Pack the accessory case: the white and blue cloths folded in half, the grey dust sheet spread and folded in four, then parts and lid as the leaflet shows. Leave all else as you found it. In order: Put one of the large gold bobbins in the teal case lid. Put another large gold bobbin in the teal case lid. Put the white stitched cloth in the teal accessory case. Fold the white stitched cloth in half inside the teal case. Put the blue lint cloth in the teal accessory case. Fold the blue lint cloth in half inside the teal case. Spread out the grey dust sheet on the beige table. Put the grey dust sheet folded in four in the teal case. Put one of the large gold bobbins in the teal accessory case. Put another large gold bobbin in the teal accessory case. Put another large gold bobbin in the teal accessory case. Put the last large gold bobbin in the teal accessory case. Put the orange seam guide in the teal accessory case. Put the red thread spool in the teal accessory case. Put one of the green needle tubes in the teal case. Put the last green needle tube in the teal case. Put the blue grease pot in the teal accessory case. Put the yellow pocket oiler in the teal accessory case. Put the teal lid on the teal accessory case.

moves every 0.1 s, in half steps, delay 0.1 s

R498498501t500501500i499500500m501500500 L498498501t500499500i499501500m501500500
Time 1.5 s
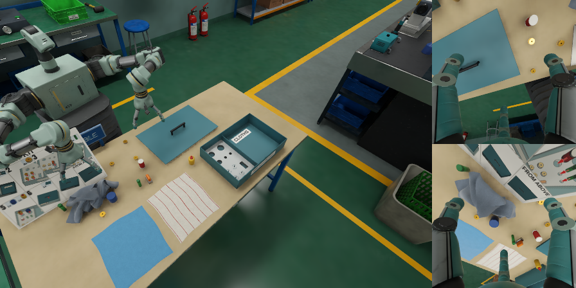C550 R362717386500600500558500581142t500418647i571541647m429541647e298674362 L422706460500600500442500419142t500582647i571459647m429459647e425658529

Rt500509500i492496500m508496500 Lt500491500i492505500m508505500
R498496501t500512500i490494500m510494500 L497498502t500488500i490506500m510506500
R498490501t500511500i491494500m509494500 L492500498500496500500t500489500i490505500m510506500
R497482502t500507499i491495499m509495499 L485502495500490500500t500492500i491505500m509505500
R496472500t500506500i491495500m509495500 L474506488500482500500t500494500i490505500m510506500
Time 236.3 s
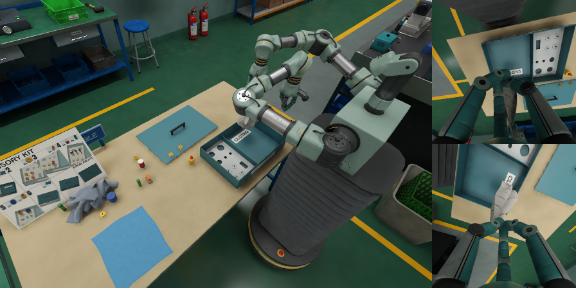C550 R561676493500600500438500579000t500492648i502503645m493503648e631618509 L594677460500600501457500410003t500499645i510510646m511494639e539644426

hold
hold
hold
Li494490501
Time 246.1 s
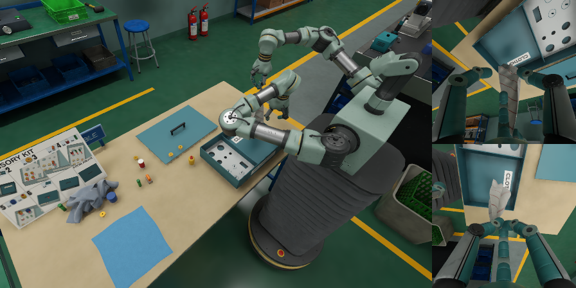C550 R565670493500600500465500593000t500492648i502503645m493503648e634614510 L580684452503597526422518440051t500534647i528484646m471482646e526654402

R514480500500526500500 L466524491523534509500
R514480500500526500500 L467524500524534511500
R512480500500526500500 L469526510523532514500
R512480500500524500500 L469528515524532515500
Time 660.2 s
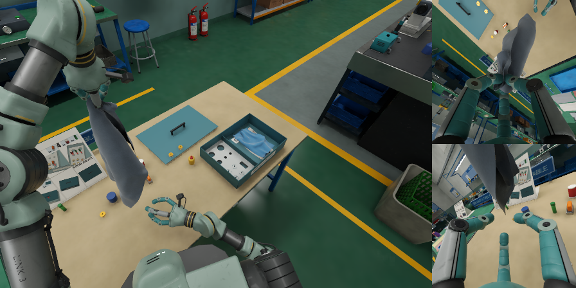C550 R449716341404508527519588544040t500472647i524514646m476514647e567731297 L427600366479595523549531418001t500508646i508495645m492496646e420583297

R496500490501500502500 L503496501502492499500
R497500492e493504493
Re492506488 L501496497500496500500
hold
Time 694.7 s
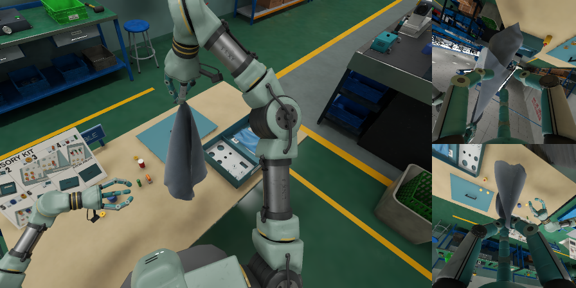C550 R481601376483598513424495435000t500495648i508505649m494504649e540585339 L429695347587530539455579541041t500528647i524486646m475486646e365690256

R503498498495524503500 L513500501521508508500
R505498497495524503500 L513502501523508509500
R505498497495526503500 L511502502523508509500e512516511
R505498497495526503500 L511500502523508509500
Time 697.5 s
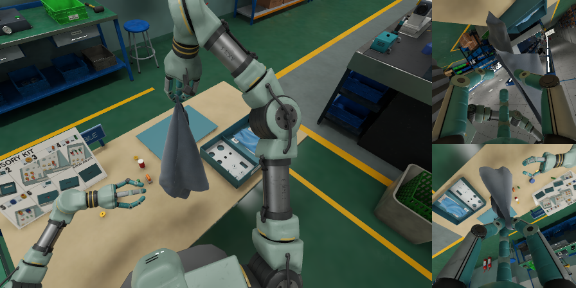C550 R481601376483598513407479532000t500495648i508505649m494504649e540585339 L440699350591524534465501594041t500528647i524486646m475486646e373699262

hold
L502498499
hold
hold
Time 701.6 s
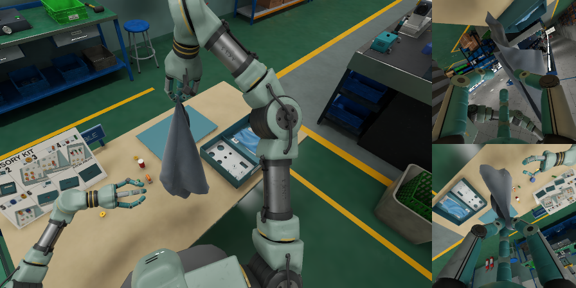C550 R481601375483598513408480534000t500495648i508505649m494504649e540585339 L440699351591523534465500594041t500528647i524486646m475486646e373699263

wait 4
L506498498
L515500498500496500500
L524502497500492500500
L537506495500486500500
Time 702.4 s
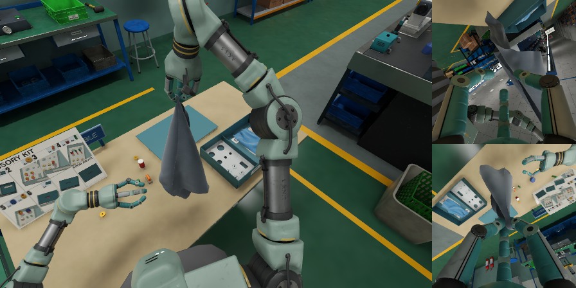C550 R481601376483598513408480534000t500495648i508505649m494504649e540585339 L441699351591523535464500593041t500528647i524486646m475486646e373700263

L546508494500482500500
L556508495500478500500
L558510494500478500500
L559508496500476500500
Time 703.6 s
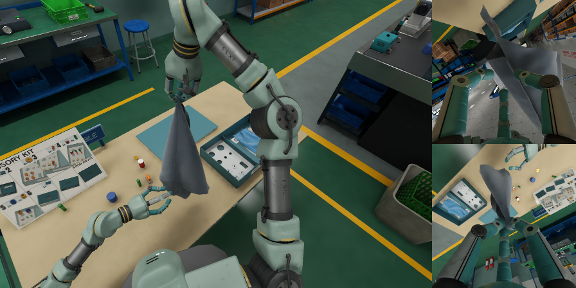C550 R482601375483598513408480534000t500495648i508505649m494504649e540585339 L464704351576524560438500579041t500528647i524486646m475486646e383712259

L524504511
L521502510
L520502509
L517502508
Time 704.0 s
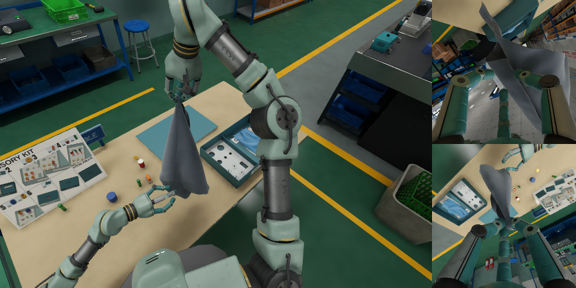C550 R481601376483598513408480534000t500495648i508505649m494504649e540585339 L468705353576524560438500579041t500528647i524486646m475486646e386714261

L517502508
L515502509
L517500508
L514500507
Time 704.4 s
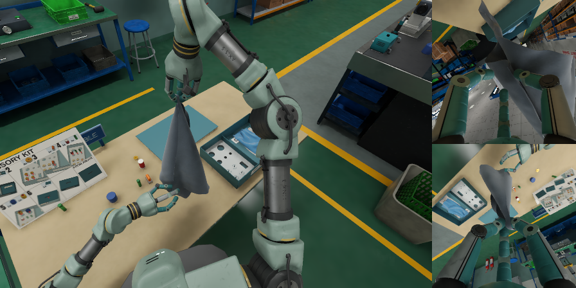C550 R482601375483598513408480534000t500495648i508505649m494504649e540585339 L470706355576524560438500579041t500528647i524486646m475486646e389715263

L516500506
L514502507
L516502506
L512500504
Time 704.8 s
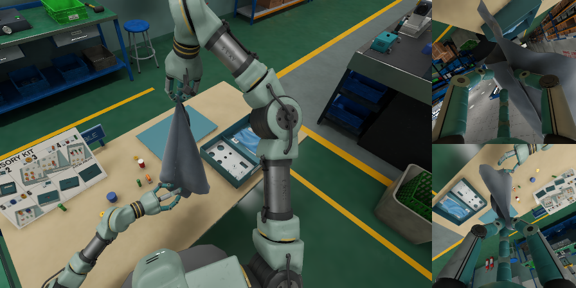C550 R482601376483598513408480534000t500495648i508505649m494504649e540585339 L473707356576524560438500579041t500528647i524486646m475486646e391716265

L509500504
L506498501
L504498500
hold
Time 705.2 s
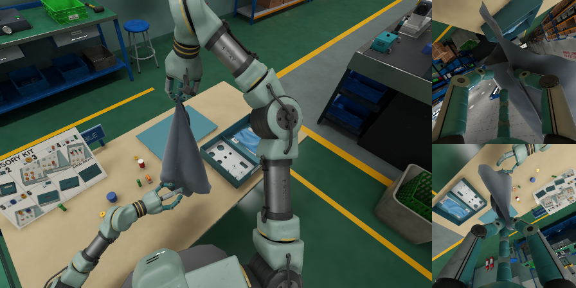C550 R482601376483598513408480534000t500495648i508505649m494504649e540585339 L474707357576524560438500579041t500528647i524486646m475486646e392716266

hold
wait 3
L499496498
hold
hold
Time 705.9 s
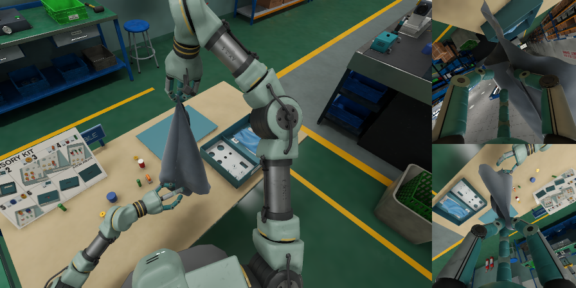C550 R482601376483598513408480534000t500495648i508505649m494504649e540585339 L474707357576524560438500579041t500528647i524486646m475486646e392716266

L501498497
hold
hold
hold
hold
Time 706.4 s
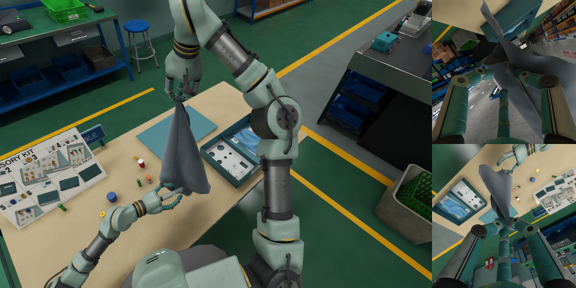C550 R482601376483598513408480534000t500495648i508505649m494504649e540585339 L474707357576524560438500579041t500528647i524486646m475486646e392716266

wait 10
L504498500
hold
L510498501
L510498501
L513498501
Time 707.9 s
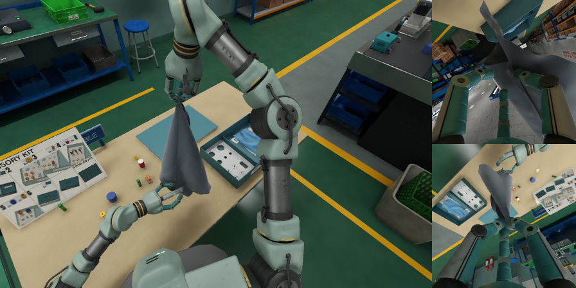C550 R482601376483598513408480534000t500495648i508505649m494504649e540585339 L474707357576524560438500579041t500528647i524486646m475486646e393716266

L511500502
L511500502
L511500502
L510498501
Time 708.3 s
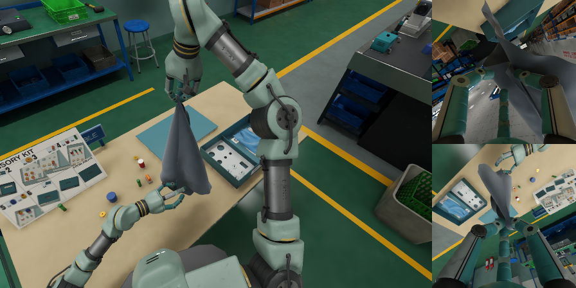C550 R482601376483598513408480534000t500495648i508505649m494504649e540585339 L476708358576524560438500579041t500528647i524486646m475486646e394717267

L510498501
hold
hold
hold
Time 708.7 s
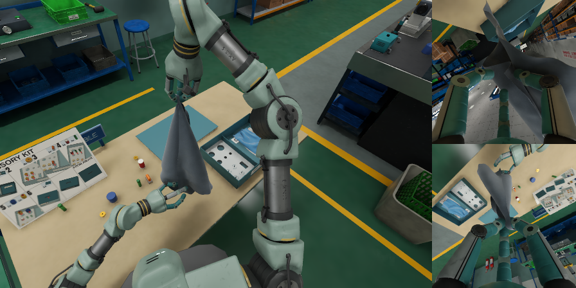C550 R482601376483598513408480534000t500495648i508505649m494504649e540585339 L478708358576524560438500579041t500528647i524486646m475486646e395717268

hold
hold
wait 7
Lt500495500i497502500m504502500
L500498500
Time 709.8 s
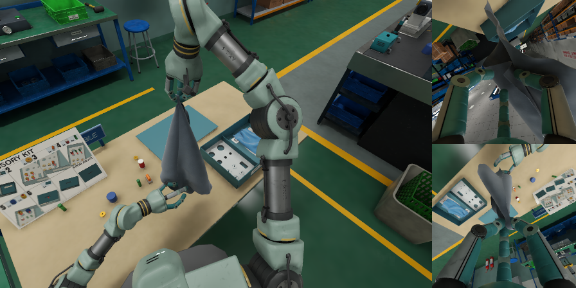C550 R482601376483598513408480534000t500495648i508505649m494504649e540585339 L478708358576524560438500579041t500528647i524486646m475486646e395717268

L499498503t500495500i497502500m504502500
L500498504t500495500i497502500m504502500
L500496504t500495500i497502500m504502500
L500496504t500495500i497502500m504503500
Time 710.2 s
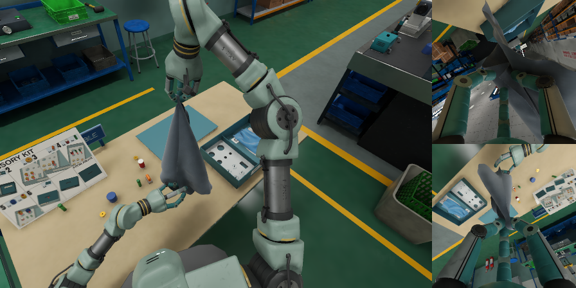C550 R482601376483598513408480534000t500495648i508505649m494504649e540585339 L477708359576524560438500579030t500522647i521488646m480488646e395717269

L499498503t500495500i497502500m504503500
L499498503t500495500i497502500m504503500
L499498503t500495500i496502500m504502500
L500498504t500495500m504502500
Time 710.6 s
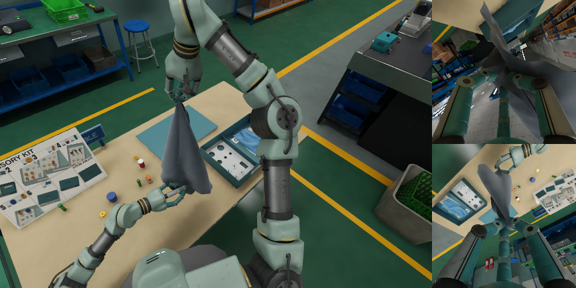C550 R482601376483598513408480534000t500495648i508505649m494504649e540585339 L477708360576524560438500579019t500515647i518490646m484491647e396717269

L500498504t500495500i496502500m504502500
Lt500495500i496502500m504503500
L501498502t500495500m504503500
L501498502t500495500i496502500m505503500
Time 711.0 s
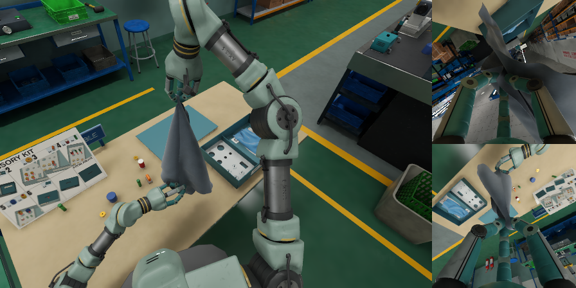C550 R482601376483598513408480534000t500495648i508505649m494504649e540585339 L477708361576524560438500579009t500509647i513492646m489494647e396717270

Lt500495500i496502500m505503500
L500496500t500493499i496502500m506503499
Li496503500m503502498
Lt500496498i495503500
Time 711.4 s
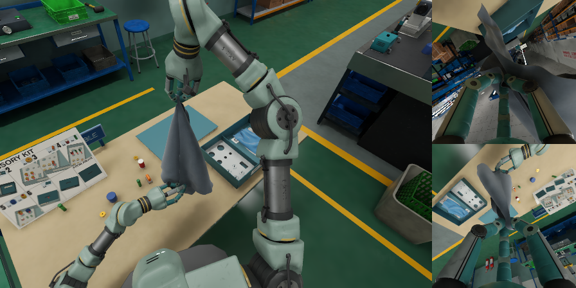C550 R482601376483598513408480534000t500495648i508505649m494504649e540585339 L477708362576524560438500579004t500506649i510494647m491494649e396717270

Li494504499
Lt500493497i495503497m506505497
Lt500489495i491506494m511507494
Lt500485492i486509490m516510490
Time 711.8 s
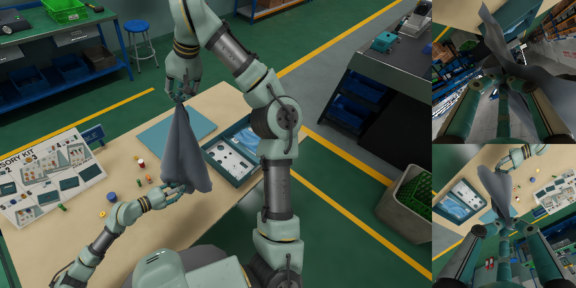C550 R482601376483598513408480534000t500495648i508505649m494504649e540585339 L477708362576524560438500579003t500506649i509494649m490494648e396717270

Lt500485491i484511489m517511489
hold
hold
hold
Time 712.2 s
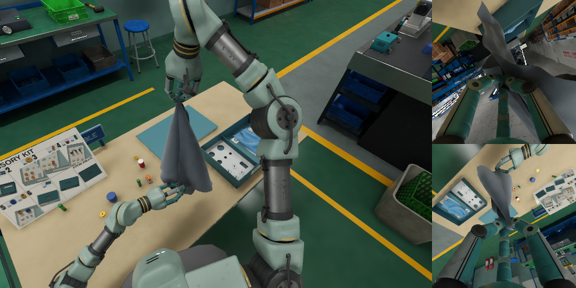C550 R482601376483598513408480534000t500495648i508505649m494504649e540585339 L477708362576524560438500579001t500504648i508493648m491493648e396717270

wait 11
L498496497
R502498496500498500500 L492494495
R502498496500496500500 L485490491499500503500
R502498496500494500500 L475486487499500506500
R503498498501492502500 L468482483497502507500
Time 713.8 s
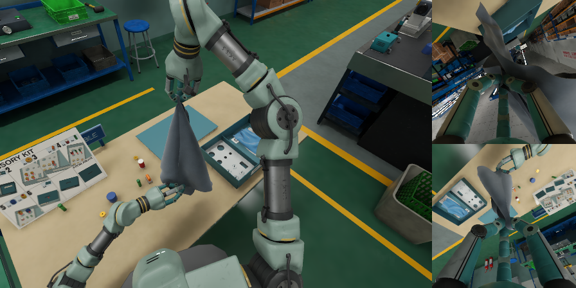C550 R482601376483598513408480532000t500495648i508505649m494504649e540585339 L475707361576524560438500579001t500504648i508493648m491493648e395716270

R505498497503490501500 L460480483495502508500
R505500497503488501500 L457478480495502508500
R505498497502488499500 L454476480495502508500
R506498498502488499500 L452476476496502509500
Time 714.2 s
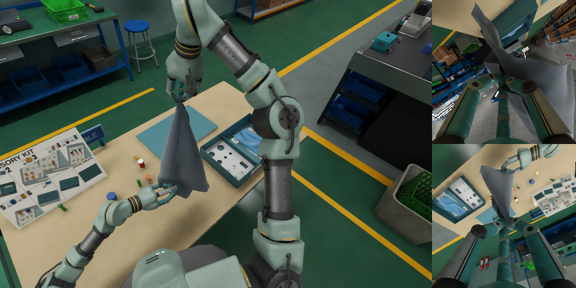C550 R482601376482598513406479527000t500495648i508505649m494504649e542585339 L469705358575529559439499579001t500504648i508493648m491493648e389712269

R506498498502488499500 L452476476494504509500
R505498497503488501500 L452476476494504509500
R505498497503488501500 L451476479494502509500
R505498497503488501500 L451478479496502509500
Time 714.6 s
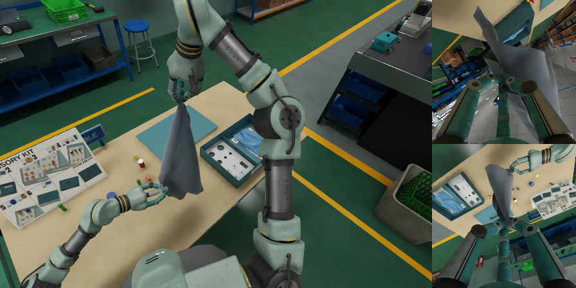C550 R483601376481597513404479520000t500495648i508505649m494504649e542585339 L460701355575535556440498580001t500504648i508493648m492493648e381706267

R506498498502486499500 L453476478496502509500
R508498497502486499500 L453476478495504510500
R508498497503486501500 L454474480495502510500
R508500497503488501500 L455474481495502510500
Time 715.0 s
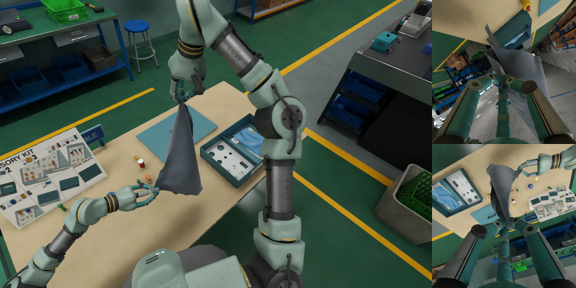C550 R483601376481597512403479512000t500495648i508505649m494504649e543585339 L451698352573540555441497581001t500504648i508493648m492493648e374700264

R509502499503488501500 L459472481495502510500
R511504498501486502500 L462470481493504512500
R511504498502486503500 L462468481494504513500
R511504498502486503500 L463468483494504513500
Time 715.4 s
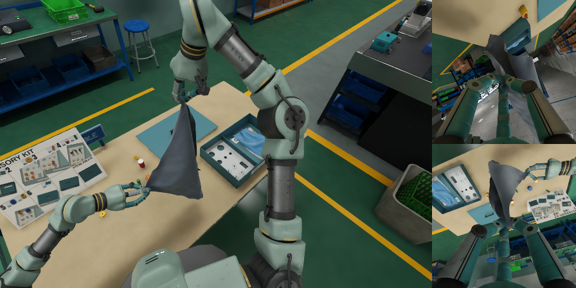C550 R484602376479597512402479504000t500495648i508505649m494504649e545586340 L444694349571547552443496582001t500504648i508493648m492493648e369693262

R513504499502486503500 L463468483494502513500
R513506499502486503500 L466468484494502513500
R513506499502484503500 L466466484493502514500
R512506500502484503500 L466466484494502516500
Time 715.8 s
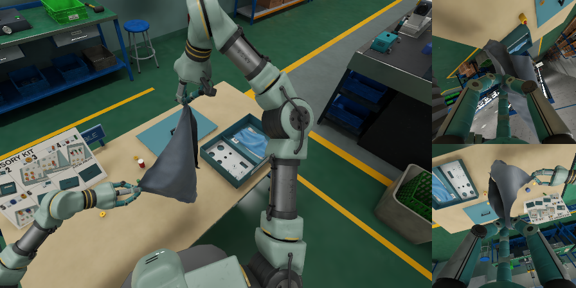C550 R486603376477597512403477496000t500495648i508505649m494504649e548588341 L437689347568554550444494583001t500504648i508493648m492493648e364685262

R512506500502486503500 L466468484494502516500
R512506500502486503500 L465468482494504513500
R513506499502486503500 L465468482494504513500
R513504499502486503500 L465466482494504513500
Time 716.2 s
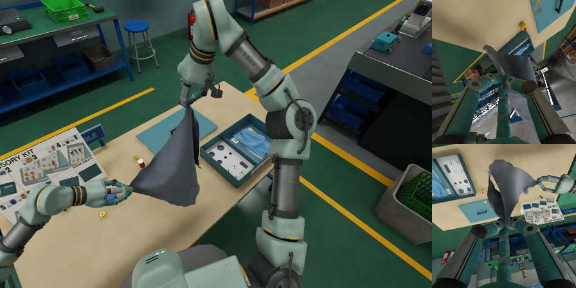C550 R487604376474596511404475487000t500495648i509504649m494504649e551590342 L431684344564561547446492584001t500504648i508493648m492493648e361677262

R513504499502486503500 L466466484494502516500
R512506500502486503500 L467466485493502514500
R512506500502486503500 L468468487493502514500
R513508499502486503500 L469466489494502513500
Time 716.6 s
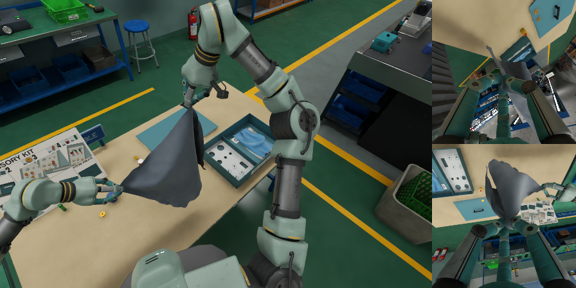C550 R489605377471595510406474479000t500495648i509504649m494504649e554592343 L425679342559568543448491585001t500504648i508493648m492493648e358670261

R513508499502486503500 L472466489495502515500
R513510499503486505500 L474464493495502515500
R514510500503486505500 L478462495495502515500
R514512500503486505500 L480462498495502515500
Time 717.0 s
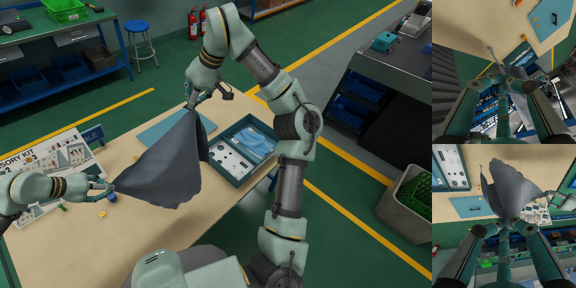C550 R490607377469595509408472471000t500495648i509504649m494504649e558594345 L419674341554574541450489586001t500504648i508493648m492493648e357663262

R514512500503486505500 L481462500494502513500
R513512501503486505500 L481462500495502515500
R513514501502488506500 L481460500494502513500
R514514500502488506500 L482460497495502515500
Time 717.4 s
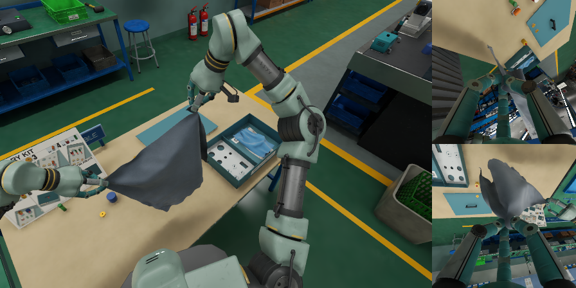C550 R492610377465593508412470463000t500495648i509504649m494504649e561597346 L415668341548579538452488587001t500504648i508493648m492493648e356656265

R514512500502488506500 L483460499495502515500
R513512499503486505500 L483462499495502515500
R514512500503486505500 L481462500495502515500
R513512501503486505500 L481462500495502515500
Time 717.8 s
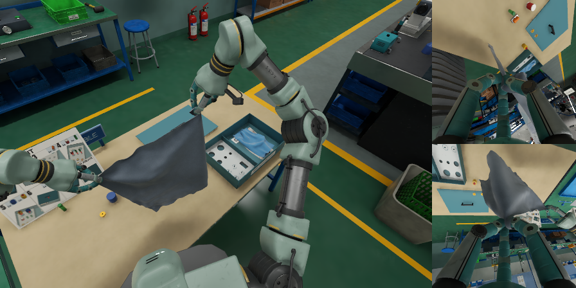C550 R494612378462592506416468457000t500495648i509504649m494504649e565601347 L412662341542583535454486588001t500504648i508493648m492493648e357649267

R513512501502488506500 L481460500495502515500
R512514500502488506500 L483460499495502515500
R512514500502488506500 L483460499494502513500
R513514499503488505500 L486462500494502513500
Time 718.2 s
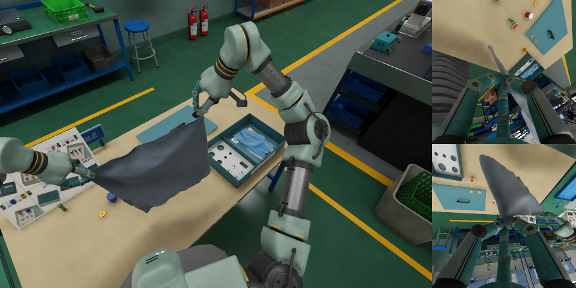C550 R496615378458591505420466450000t500495648i509504649m494504649e568604348 L408656341535588532456485589001t500504648i508493648m492493648e358642270

R514514500502488506500 L488462500494502513500
R512514500502488506500 L492464503494502513500
R512514500502490506500 L497464502494502513500
R512516500502492506500 L498462504494502513500
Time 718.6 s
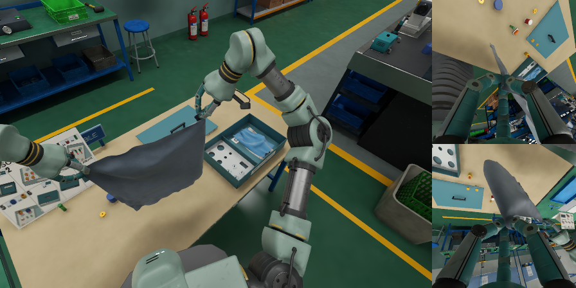C550 R497617378455589503425464444000t500495648i509504649m494504649e571608349 L406650342529591529459485590001t500504648i508493648m492493648e360634272

R512516500502492506500 L499462503494502513500
R511516498502492506500 L501462502496502512500
R511516498502490506500 L501464502496502512500
R511516498502490506500 L501464502496502512500
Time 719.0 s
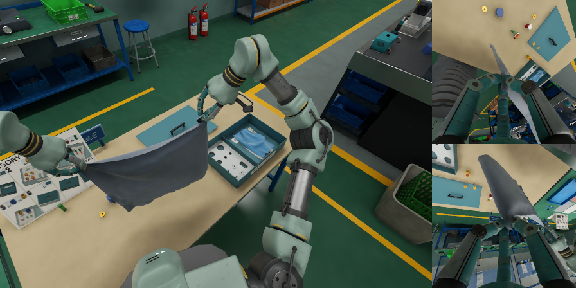C550 R499620379452588501429462441000t500495648i509504649m494504649e575612350 L405645343523594526461484591001t500504648i508493648m492493648e362627274

R511516498502492506500 L499464503494502513500
R512516500502492506500 L499462503494502513500
R511516498502492506500 L500462504494502513500
R512516500502492506500 L499464503496502512500
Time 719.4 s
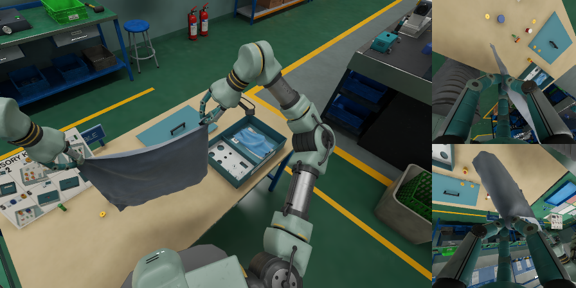C550 R500623379449586500434460437000t500495648i509504649m494504649e578616350 L405639344516596523463485592001t500504648i509493648m492493648e366619277

R511516498502492506500 L501464502495502510500i485511490
R511514498502492506500 L501466502495502510500
R509514499500492504500 L501466502495502510500
R509512499500492504500 L499470503495500510500
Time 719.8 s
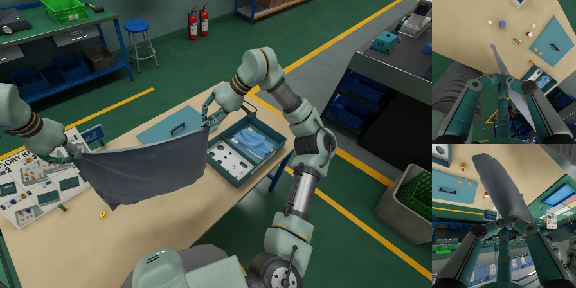C550 R502626379446584498438459433000t500495648i509504649m494504649e580620351 L405634344510598520465485593001t500504648i509493648m492493648e370612278

R506512498 L500474500496500509500
R505508497502494503500 L500480500
R503504498 L501486497500502504500
L499492498
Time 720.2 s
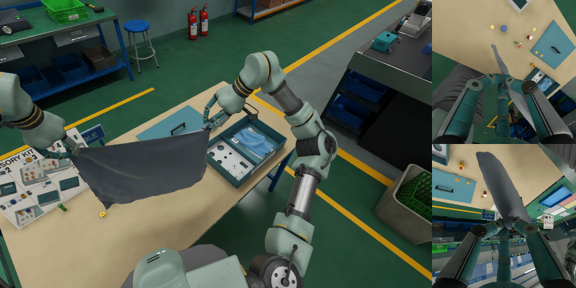C550 R503629379444583496441458431000t500495648i509504649m494504649e582622350 L405630345506598518466485593001t500504648i509493648m492493648e373606279

hold
hold
hold
hold
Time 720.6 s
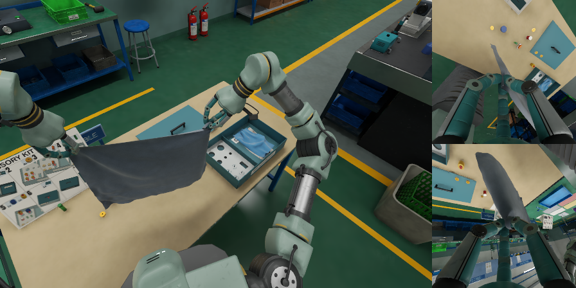C550 R503629380444583496442458430000t500495648i509504649m494504649e583623350 L404629345505598518467485593001t500504648i509493648m492493648e374605279

hold
hold
R500498496
R497496495
hold
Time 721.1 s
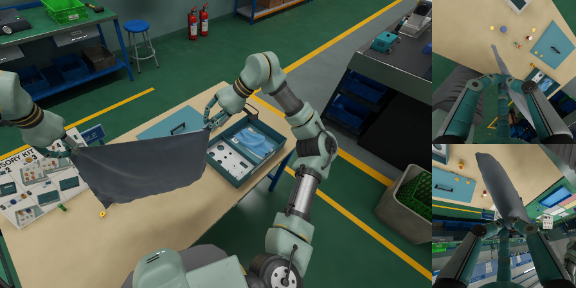C550 R503629380444583496442458430000t500495648i509504649m495504649e583623350 L404629345505598518467485593001t500504648i509493648m492493648e374605279

hold
R501498497
hold
hold
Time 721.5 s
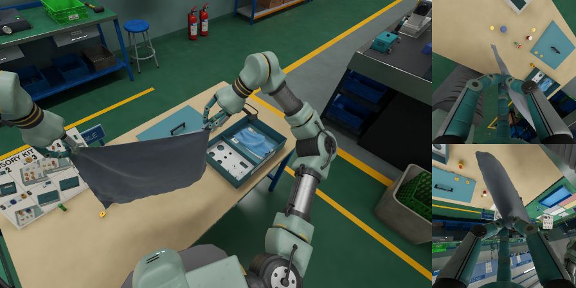C550 R503629379444583496442458430000t500495648i509504649m495504649e582623351 L404629345505598518467485593001t500504648i509493648m492493648e374605279

hold
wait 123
R500496496497502499500
R500496496496508498500
R500496496492514495500
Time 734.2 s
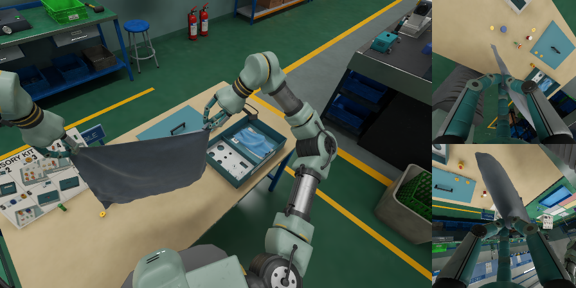C550 R503629379444583496441457431000t500495648i509504649m495504649e582623351 L404629345505598518467485593001t500504648i509493648m492493648e374605279

R500496496490522492500
R500496496486528490500
R498496497482532487500
R498498497481536486500
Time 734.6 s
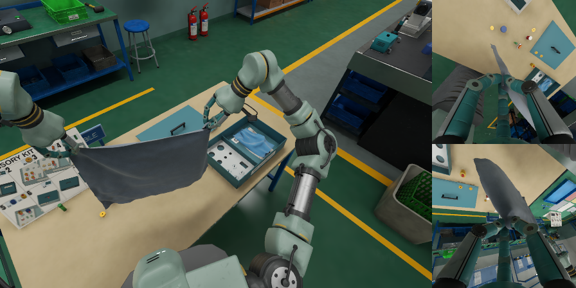C550 R503629379447585498431456442000t500495648i509504649m495504649e582621351 L404629345505598518467485593001t500504648i509493648m492493648e374605279

R498498497480536487500
R498496497481538486500
R498496497482536487500
R498496497482536487500 L502496496
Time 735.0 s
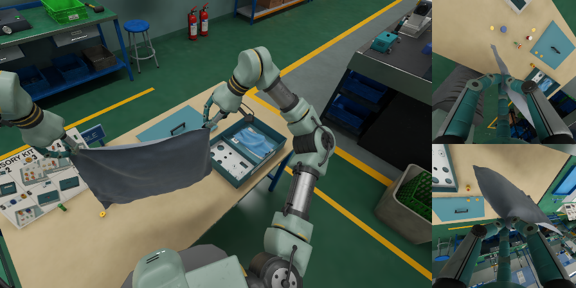C550 R503629379454589498418456463000t500495648i509504649m494504649e579618351 L404629345505598518467485593001t500504648i509493648m492493648e374605279

R501498497482536487500
R501496497482538487500
R498496497485538488500
R498496497486538490500
